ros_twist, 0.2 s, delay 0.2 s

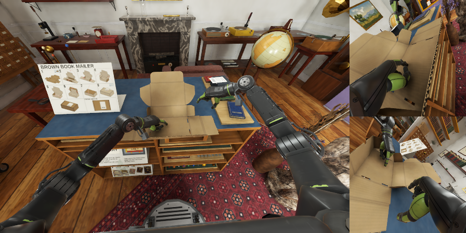R 598 -219 948, 22 19 -96, 31 91 26, 53, tips 15 0 124, 15 93 126, 6 43 74, -10 41 66, -21 39 60. L 516 68 837, 12 -14 -98, -66 73 -19, 0, tips 32 -78 95, 29 -110 121, 6 -40 64, -10 -38 59, -22 -37 55. Base. Head -4 47. Camera 100 -6 1393, 68 -5 -73, -7 -100 0

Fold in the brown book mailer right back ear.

right_twist: {linear: {x: -0.016, y: 0.080, z: 0.033}, angular: {x: -0.08, y: -0.34, z: 0.63}}
right_gripper: {position: 0.041}
right_thumb: {thumb_x: 0.000, thumb_y: 0.011, thumb_z: 0.000}
right_index: {index_x: 0.000, index_y: -0.017, index_z: 0.000}
right_middle: {middle_x: 0.000, middle_y: 0.000, middle_z: 0.000}
right_ring: {ring_x: 0.000, ring_y: 0.000, ring_z: 0.000}
right_little: {little_x: 0.000, little_y: 0.000, little_z: 0.000}
left_twist: {linear: {x: 0.000, y: 0.000, z: 0.000}, angular: {x: 0.00, y: 0.00, z: 0.00}}
left_gripper: {position: 0.000}
left_thumb: {thumb_x: 0.000, thumb_y: 0.000, thumb_z: 0.000}
left_index: {index_x: 0.003, index_y: 0.008, index_z: 0.001}
left_middle: {middle_x: 0.000, middle_y: 0.000, middle_z: 0.000}
left_ring: {ring_x: 0.000, ring_y: 0.000, ring_z: 0.000}
left_little: {little_x: 0.000, little_y: 0.000, little_z: 0.000}
cmd_vel: {linear: {x: 0.000, y: 0.000}, angular: {z: 0.00}}
head: {pan: 0.00, tilt: 0.00}
